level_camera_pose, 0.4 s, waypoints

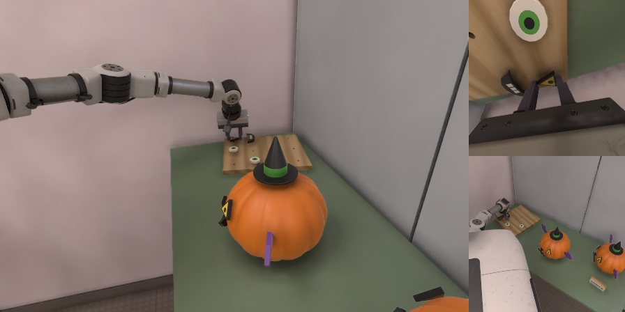R -25 438 1023, 2 90 43, -100 2 -1, 35. Base. Camera 476, -3 46 89, 100 6 0
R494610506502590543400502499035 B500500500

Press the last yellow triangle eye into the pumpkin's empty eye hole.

R494606506502590543400502499000
